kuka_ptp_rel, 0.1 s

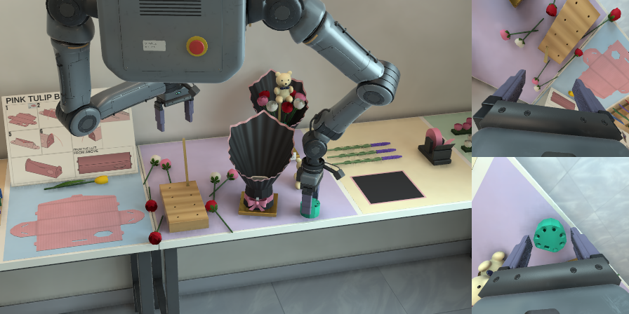R joints 7 54 -59 84 -38 -31 20, 253 -373 40, 0 0 -100, -94 33 0, 78. L joints 7 10 -49 106 42 -108 48, 357 52 262, 0 0 -100, -64 77 0, 94. Torso joints 660. Base. Camera -1530 -168 1227, 87 1 -50, 2 -100 1

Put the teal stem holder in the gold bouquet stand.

R: GRIP(51.5)
